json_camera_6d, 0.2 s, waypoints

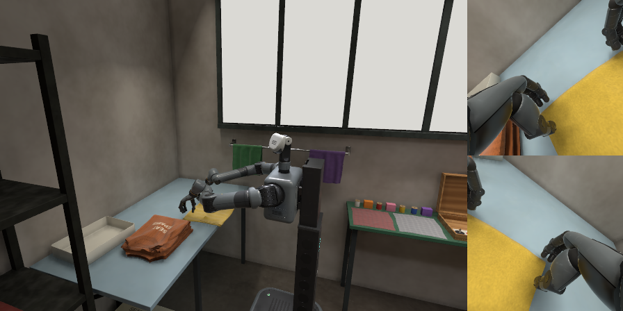R -238 331 1977, 6 99 16, -93 0 36, 42, tips 17 18 124, 26 76 124, 6 76 124, -15 76 121. L -308 379 1785, 6 97 22, 94 2 -35, 42, tips 16 -18 123, 26 -75 124, 6 -76 124, -15 -76 121. Base. Camera 1680, -1 -97 -26
{"right": {"position": [-0.238, 0.331, 1.977], "rotation": [-0.351, 0.172, -0.920, -0.935, -0.005, 0.356], "gripper": 0.042, "thumb": [0.017, 0.018, 0.124], "index": [0.026, 0.076, 0.124], "middle": [0.006, 0.076, 0.124], "ring": [-0.015, 0.076, 0.121]}, "left": {"position": [-0.308, 0.379, 1.785], "rotation": [0.346, -0.232, 0.909, 0.936, 0.020, -0.351], "gripper": 0.042, "thumb": [0.016, -0.018, 0.123], "index": [0.026, -0.075, 0.124], "middle": [0.006, -0.076, 0.124], "ring": [-0.015, -0.076, 0.121]}, "base": [0.000, 0.000, 0.000]}

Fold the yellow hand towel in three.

{"right": {"position": [-0.249, 0.340, 1.983], "rotation": [-0.345, 0.220, -0.912, -0.938, -0.054, 0.342], "gripper": 0.042, "thumb": [0.017, 0.018, 0.124], "index": [0.026, 0.075, 0.124], "middle": [0.006, 0.076, 0.124], "ring": [-0.015, 0.076, 0.121]}, "left": {"position": [-0.318, 0.388, 1.789], "rotation": [0.346, -0.233, 0.909, 0.938, 0.071, -0.339], "gripper": 0.042, "thumb": [0.016, -0.017, 0.123], "index": [0.026, -0.075, 0.124], "middle": [0.006, -0.076, 0.124], "ring": [-0.015, -0.077, 0.121]}, "base": [0.000, 0.000, 0.000]}
